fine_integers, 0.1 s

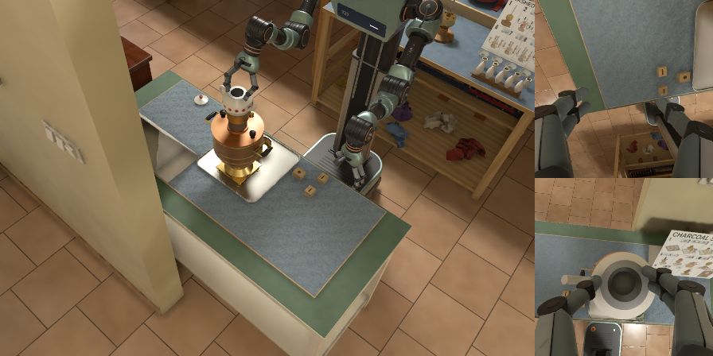R 725 -126 467, 48 -1 -88, 12 -99 8, 57, tips 0 -38 145, 12 32 146, -12 40 147. L 660 333 312, 1 0 -100, -27 -96 -1, 92, tips 0 55 145, 12 -55 146, -12 -54 147. Base. Camera 1679 754 1664, -48 -37 -80, -64 77 4
72493,-12557,46686,29876,2143,7642,5687,0,-3828,14513,1152,3178,14635,-1152,3958,14653,65986,33325,31171,-31067,4262,-100,9245,0,5510,14528,1152,-5467,14606,-1151,-5423,14656,0,0,0

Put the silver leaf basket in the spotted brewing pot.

72464,-12577,46655,29871,2150,7631,4218,0,-3340,14457,1152,3193,14626,-1151,3359,14553,65958,33313,31200,-31049,4262,-103,9206,0,5558,14530,1152,-5491,14631,-1151,-5475,14659,5,-1,0
